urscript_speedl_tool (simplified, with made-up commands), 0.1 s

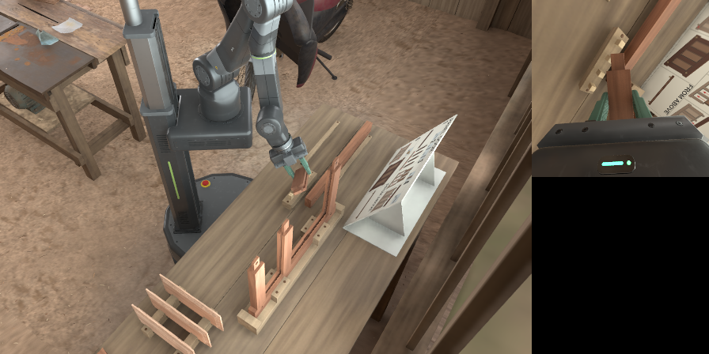R 97 1158 966, 45 88 -16, 89 -42 17, 40. Base. Camera 2072, -1 77 63, 100 1 0

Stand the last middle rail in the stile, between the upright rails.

speedl(in_tool([-0.147, -0.024, -0.009, -0.12, -0.40, -0.54]), a=5)
rq_move(187)
set_base([0.000, 0.000, 0.00])
